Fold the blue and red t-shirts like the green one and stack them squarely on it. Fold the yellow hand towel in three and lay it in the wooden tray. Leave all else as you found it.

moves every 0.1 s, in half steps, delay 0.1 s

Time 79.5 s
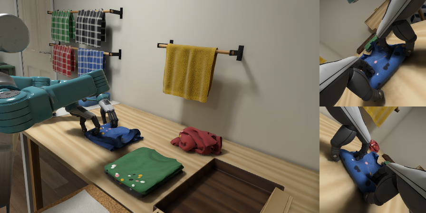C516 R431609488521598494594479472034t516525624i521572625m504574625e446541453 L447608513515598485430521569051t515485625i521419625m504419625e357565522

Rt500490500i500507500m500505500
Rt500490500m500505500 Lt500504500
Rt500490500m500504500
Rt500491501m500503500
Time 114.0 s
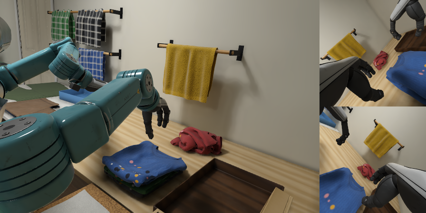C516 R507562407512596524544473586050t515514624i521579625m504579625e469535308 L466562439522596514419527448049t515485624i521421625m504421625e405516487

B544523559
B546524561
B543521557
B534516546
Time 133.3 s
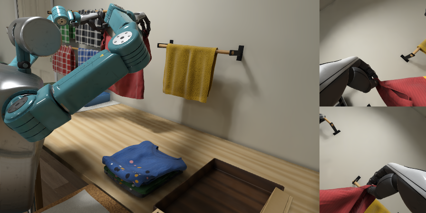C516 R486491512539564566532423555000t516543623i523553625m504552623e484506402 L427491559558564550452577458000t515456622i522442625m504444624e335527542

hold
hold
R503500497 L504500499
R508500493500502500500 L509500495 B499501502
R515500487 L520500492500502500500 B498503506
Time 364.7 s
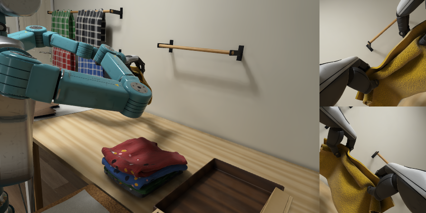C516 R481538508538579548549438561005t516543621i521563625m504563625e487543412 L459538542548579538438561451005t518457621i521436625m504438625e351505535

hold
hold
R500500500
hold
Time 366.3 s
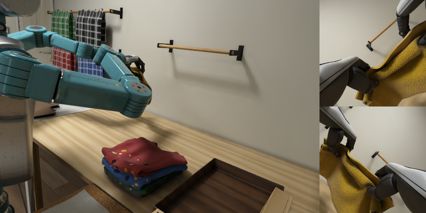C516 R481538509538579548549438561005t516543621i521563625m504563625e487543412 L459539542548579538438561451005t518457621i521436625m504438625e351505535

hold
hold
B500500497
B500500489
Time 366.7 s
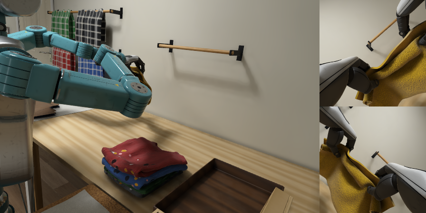C516 R481538508538579548549438561005t516543621i521563625m504563625e487543412 L459539542548579538438561451005t518457621i521436625m504438625e351505535

B500500480
B500500471
B500500462
B500500453
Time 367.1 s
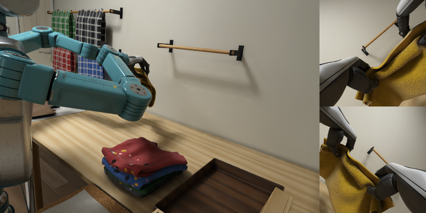C516 R488538500542579545554438558005t516543621i521563625m504563625e487543405 L468539535551579535435561455005t519457621i521436625m504438625e358505535

B500500446
B500500439
Ri499487496 B500500434
B500500429
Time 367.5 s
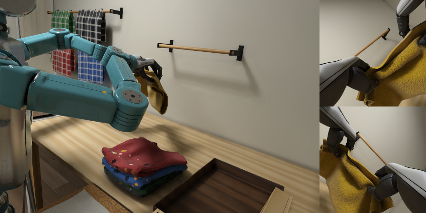C516 R503538477549579537563438548005t516543621i521563625m504563625e486543385 L490539515556579525428561467005t519457622i521436625m504438624e380505534

B500500425
Rm501493498 B500500422
Rt502512496 B500500421
Rt502512495 B500500421
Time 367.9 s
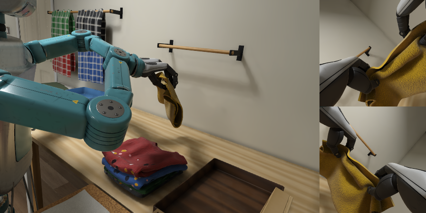C516 R516538443556579525572438532005t515543622i521562625m504563625e479543358 L512539483560579512423561485005t520457622i521436625m504439624e409505527

Ri499487496m500493497 B500500421
Rt502513495m500492497 B500500423
B500500427
Ri499487495 B500500431
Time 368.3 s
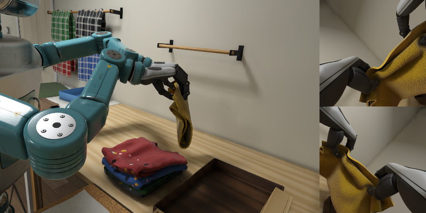C516 R521538405561579511578438514005t515542622i521562625m504562625e465543332 L527539445561579497421561504005t520458622i521436625m504439624e438505513

B500500436
B500500442
B500500448
B500500456
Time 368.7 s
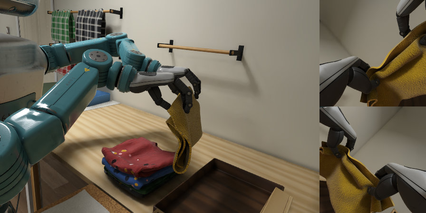C516 R519538375562579499579438499005t514542622i521561625m504562626e449543313 L532539413560579485423561519004t521458622i521437625m504439624e459505496

B500500465
B500500474
B500500483
B500500492
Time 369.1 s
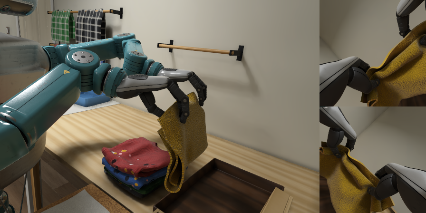C516 R515538360561579493578438491005t514542622i521561625m504562626e438543304 L532539396558579479426562526004t521458622i521437625m504439624e469505485

hold
hold
hold
hold
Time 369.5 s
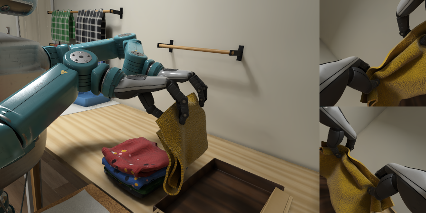C516 R515538359561579493578438490005t514542622i521561625m504562626e436543303 L532539395558579479426562527004t521458622i521437625m504439624e470505483

R500500500 L500500500
hold
hold
hold
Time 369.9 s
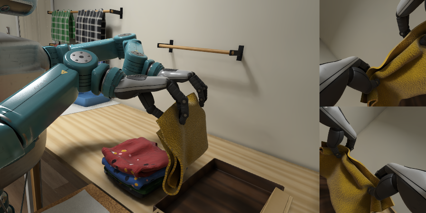C516 R515538359561579492578438490005t514542622i521561625m504562626e437543303 L532539395558579479426562527004t521458622i521437625m504440624e470505483

hold
hold
hold
hold
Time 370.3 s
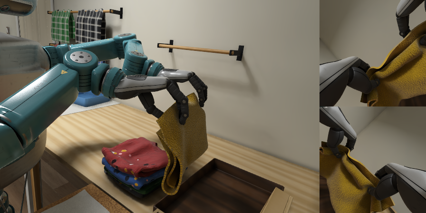C516 R515538359561579492578438490005t514542622i521561625m504562626e437543303 L532539395558579479426562527004t521458622i521437625m504440624e470505483

hold
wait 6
R522504504500504500500 L528504502500504500500
R544508507500510500500 L557508503500508500500
R556512512500512500500 L571512506500512500500
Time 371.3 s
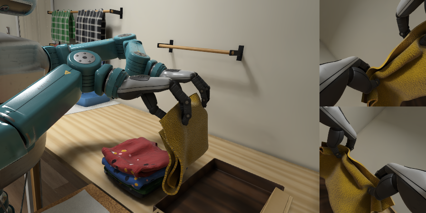C516 R518539359561579491578438488005t514542622i521561625m504562626e437543304 L536539395557579478426562528004t521458622i521437625m504440624e470506483

R556512512500510500500 L570512504500512500500e507512489
R555510510499510498500 L568510502499512498500e508510485
R555510510499510498500 L568510502499512498500e510506478
R555510510499510498500 L570512504500510500500e511508474
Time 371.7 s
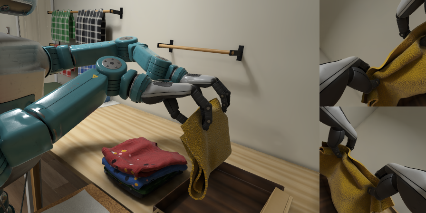C516 R530541362560579486577439482005t514542622i521561625m504562626e441542314 L550541396555579473429562534004t521458622i521437625m504440624e471509481

R556512512500512500500 L570512504500510500500e512510469
R556508512500512500500 L570512502500512500500
R556510512499510498500e515472556 L568512504500512500500
R555512510499510498500e513462557 L568512502499510498500t496488495
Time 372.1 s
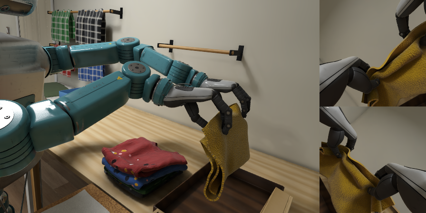C516 R542544364558579481575439476005t514542622i521561625m504562626e445539325 L565544396552579469432561540004t521458622i521437625m504440624e474510474

R553508509499510498500e510462562 L563510502501508498500
R531504507e507476542 L540502502501506498500
R511500503 L515494502499502498500
R500498500
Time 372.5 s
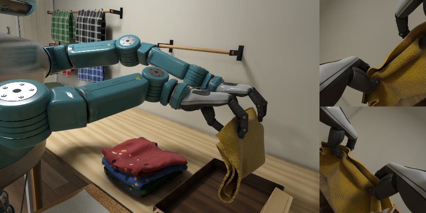C516 R551546365558579478574438472005t514542622i521561625m504562626e447532337 L576546396551579466435561544004t522458622i521437625m504440624e476509461

L501500502
L502500501
hold
hold
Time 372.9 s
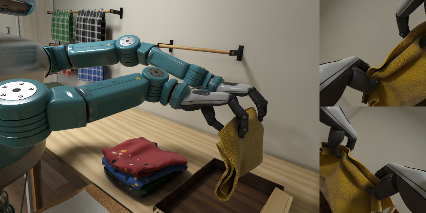C516 R551546365558579478574438472005t514542622i521561625m504562626e447532337 L576546396551579466435562544004t522458622i521437625m504440624e476509461

R500502500e501510502 L501502502
R502516499e500542508 L502518501e505516503
R502536499501500502500e502578514 L504538501e509534510
R504552499e503598518 L504554499501500502500e513548517
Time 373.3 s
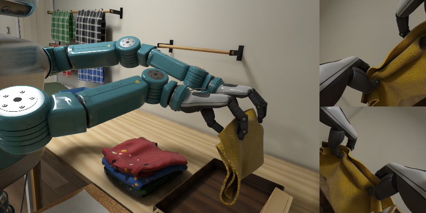C516 R551548365558579478574438472005t514542622i521561625m504562626e447536337 L576548396551579466435562544004t522458622i521437625m504440624e476510461

R502556499500502500500e503602518 L502556499e516564526
R499546498e503594518 L500546500e516568533
R498536501e502588520 L498536501e515570535
R498522499499500498500e503578524 L498520501499500498500e513570536
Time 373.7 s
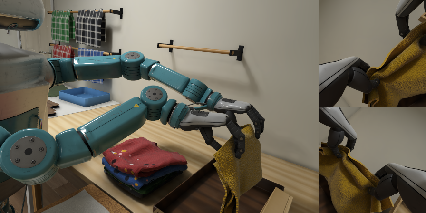C516 R551559365557579478574439472005t514542622i521561625m504562626e448556341 L576559396551579466434561544004t522458622i521437625m504440624e479523466

R496504501e497550526 L496504501e508556527
Re497518518 Le502526512
R496494501
L500502500
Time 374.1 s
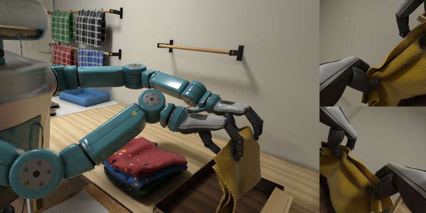C516 R551560365557579478574439472005t514542622i521561625m504562626e448567346 L575560396551579466434562544004t522458622i521437625m504440624e481534471

hold
hold
hold
hold
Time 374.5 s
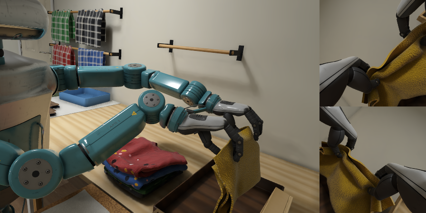C516 R551561365557579478574439472005t514542622i521561625m504562626e448567346 L576560396551579466434561544004t522458622i521437625m504440624e481534471

hold
hold
hold
hold
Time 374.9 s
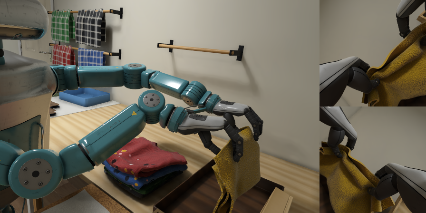C516 R551561365557579478574439472005t514542622i521561625m504562626e448567346 L576560396551579466434561544004t522458622i521437625m504440624e481534471

hold
hold
hold
hold
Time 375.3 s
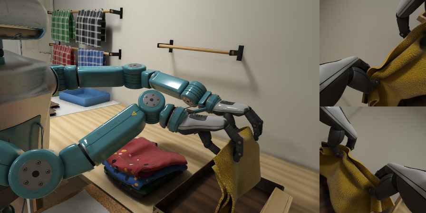C516 R551561365557579478574439472005t514542622i521561625m504562626e448567346 L576560396551579466434561544004t522458622i521437625m504440624e481534471

hold
hold
hold
hold
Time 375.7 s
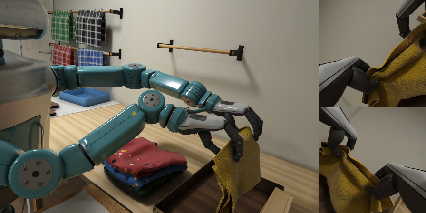C516 R551561365557579478574439472005t514542622i521561625m504562626e448567346 L576560396551579466434561544004t522458622i521437625m504440624e481534471

hold
hold
R512514492e501494491 L513516494
R525530486e505488484 L526532488
R528538483e507486483 L529540485
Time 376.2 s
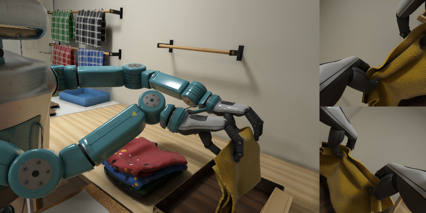C516 R551561365557579478574439472005t514542622i521561625m504562626e448567345 L576561396551579466434561544004t522458622i521437625m504440624e481534470

R524538484e506488486 L528538487
R519536488499500498500e504490486 L520534492
R515536489e503492489 L517532493499500498500e504496457
R512538490e503494489 L513536494e503500461
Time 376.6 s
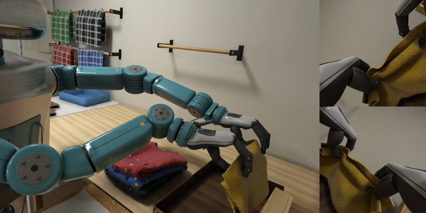C516 R557569362558579478574438472005t514542622i521561625m504562626e449564342 L582570393551579466434561544004t522458622i521437625m504440624e483536460

R506538494e501498489 L509532495e501506468
R505536494e501500491 L506536498e501516477
R503534495e501498491 L504534499e502520485
R498532499501500502500e501498491 L498532501e500524500
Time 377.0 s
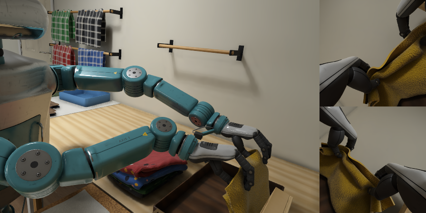C516 R559577361558578478573438472005t514542622i521561625m504562626e450563341 L584577392551579466435562544004t522458622i521437625m504440624e483537453

R493528504e501500491 L493530504501500502500e500530515
R488524510501500504500e500502492 L488526510501500504500e500542534
R486522510e500502492 L485522513503500503500e496548541
R483522513502500506500e501502491 L484520515503500503500e494544542
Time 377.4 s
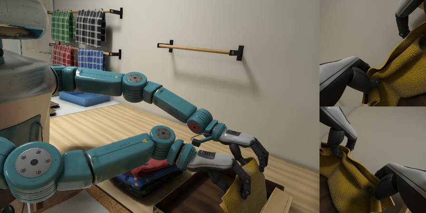C516 R557583362557579478574439472005t514542622i521561625m504562626e450563339 L582584392550580466434560544004t522458622i521437625m504440623e483544456

R479522515504500505500e501500491 L482520516503500503500e495534537
R480524517504500507500e501498491 L481524518504500505500e493524533
R480526517502500508500e500496494 L479524519504500505500e493518531
R478526517502500508500e501496496 L477526520504500507500e493514531
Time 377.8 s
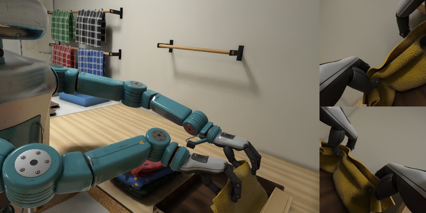C516 R554588365554582480577443471005t514542622i521561625m504562626e450563337 L579588396548582468432557546004t522458622i521437625m504440623e482551464

R476526518502500508500e501496496 L477528520504500507500e492512530
R474528518503502510500e501496496 L475526520505500509500e492508530
R473528521504502511500e501492498 L473530521507500510500
R480520517505500509500e501494498 L480522517
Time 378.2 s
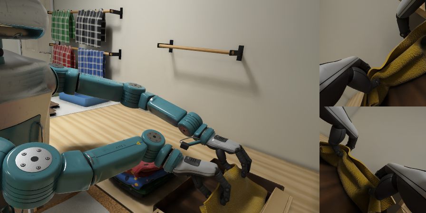C516 R548594369549585481580448470005t514542622i521561625m504562626e450562336 L574594400543585471429552547004t521458622i521437624m504440623e480554470

R490508507 L490510507
L497502503501500502500
hold
hold
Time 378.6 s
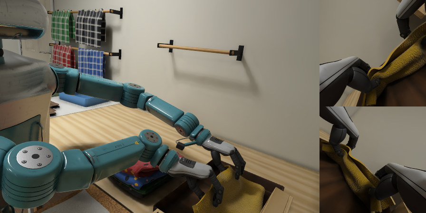C516 R546597371546587483582451469005t514542622i521561625m504562626e450562336 L571597402541587473428549548004t521458622i521437624m504440623e479555473

hold
hold
hold
hold
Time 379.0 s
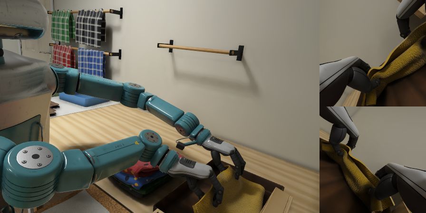C516 R546597371545587483582451469005t514542622i521561625m504562626e450562336 L571597403541587473427549549004t521458622i521437624m504440623e479555473

hold
R492508507501500504500 L492510507501500504500
R485516513502500508500e501498502 L485520513504500507500
R480522517502500508500e502494501 L480524517505500509500
R480520517502500508500e501496502 L480522517505500509500
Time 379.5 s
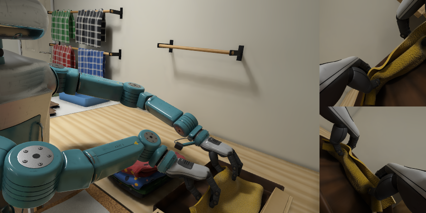C516 R543599373542589484583455468005t514542622i521561625m504562626e450562336 L569599404538589475426546549004t521458622i521437624m504440623e479555475

R480522517503500510500 L480524517507500508500
R482520516505500509500t503515494 L482524516507500508500
R488514508 L488516510
R495504504501500502500 L495506504
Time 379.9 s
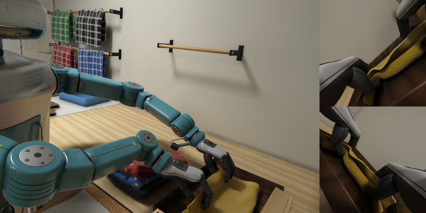C516 R539604376537592486586460467005t514542622i521561625m504562625e450562337 L565604408533592478424540551004t521458622i521438624m504440623e478555478

R499500498
hold
hold
hold
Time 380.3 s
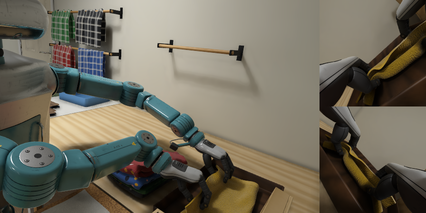C516 R539604376537592486586461467005t514542622i521561625m504562625e450562337 L564604408533592478424539551004t521458622i521438624m504440623e478555479

R502498499501500502500t503513495i500489496 L500500500501500502500
R502498499501500504500t503511496i500490497m500494498 L502500499501502504500m500503499
R502498499501500504500t502506498i500492498m500495498 L502500499502502506500t496492497i500509498m500502500
R501498498501500504500t501497500i499498499m500499499 L499500498502500506500t494504500i500502500m500498501
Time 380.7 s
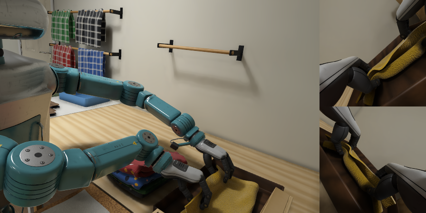C516 R539604376535593486587462467005t514541623i522561625m504562625e450562338 L564604408531593479423538552004t521459622i521438624m504440623e478554478

R500498500504500505500t501487502i499505500m500504500 L499498498503500503500t494513502i500497501m500494502
R500498500t501491501i499502500m500501500 L499500498503500503500t494511502i500498501m500496502
R500498500501500504500t501486501i500507500m500506500 L502500499504500505500t496515501i500492501m500492501
R502498499501500504500t500495500i500502500m500502500 L502498499t498506500i500498500m500498500
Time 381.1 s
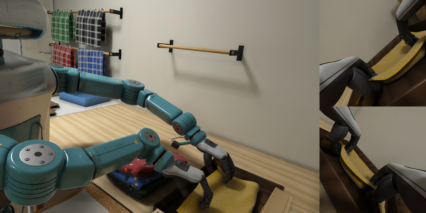C516 R539604376532594488588465466018t515531624i521564625m504563625e450562338 L564604408529594481422534553019t516470624i521436625m504435626e479552477

R502496499502500506500t500493500i500507500m500507500 L501496498501500504500t500507500i500494500m500494500
Rt500499500i500502500m500502500 L499498498501500504500t501500500i500499500m500499500
R500496500501500504500t500494500i500506500m500507500 L499498498504500505500t501504500i500494500m500495500
R501496502502500506500t500498500i500502500m500502500e502486499 L500496500504500505500t500501500i500498500m500498500
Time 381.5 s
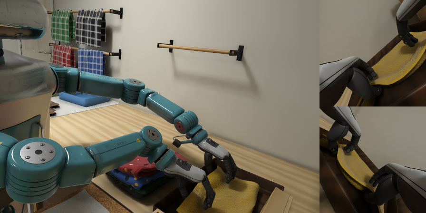C516 R539604376529595488589469466030t515524624i521569625m504569625e451561338 L564604408526595482421531553031t515477624i521430626m504430626e479551476

R499494502t500495500i500505500m500505500e504484499 L498494501503500503500t500504500i500496500m500495500
R495492504501500504500t500498500i500502500m500502500 L495492506503500503500t500501500i500499500m500498500
R492488507502500506500t500496500i500504500m500504500 L492486509503500503500t500503500i500497500m500497500
R490482509504500505500i500502500 L490482507503500503500
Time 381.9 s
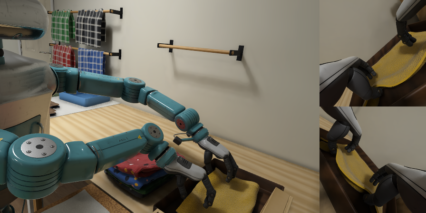C516 R538602377526596490590472466038t515520624i521573625m504573625e451558338 L564602409523596485420528554038t515480624i521427626m504426626e480550475

R488480510t500497500i500502500e505482496 L488480508502500506500t500503500i500497500m500497500
R490478507501500504500i500502500m500502500 L490478509m500499500
R490476509t500498500 L490476509503500503500t500502500i500498500m500498500
R492474509501500504500t500498500i500502500m500502500e504480499 L492476507503500503500t500502500
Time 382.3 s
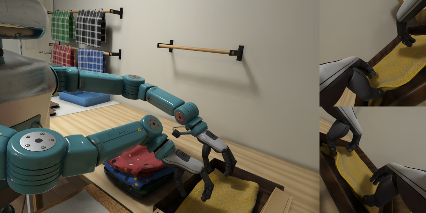C516 R536598379523597491591475465044t515517624i521576625m504576625e452555338 L561598410520597486420525554043t515482624i521424626m504424626e479547478

R494472506501500504500e503478497 L494472506t500502500i500498500m500498500
R493470504501500504500t500498500i500502500m500502500e503478497 L494470506501500502500t500502500
R492466507m500501500e503474497 L493466504501500504500
R494464506501500502500m500501500e503466497 L493462504t500502500i500498500m500498500
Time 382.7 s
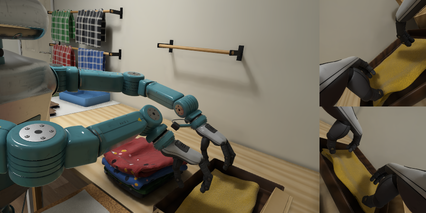C516 R534592380521597492591478465048t515516624i521578625m504578625e453551337 L559592412519597487419523554047t515484624i521422626m504422626e478544480

R493462504t500499500i500501500m500501500e504468499 L493462504
R495462504501500502500 L494462506i500499500
R497474503 L495476504502500501500
hold
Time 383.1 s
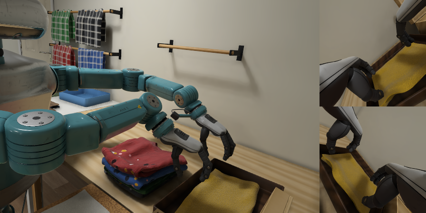C516 R533584381520598492591479465050t515515624i521579625m504579625e453545337 L558584413518598488419522554050t515486624i521421626m504420626e478540482

L502500499
hold
hold
R486480494499496498500t500497500i500503500m500502500 L478480505497496497500t500502500i500498500m500498500
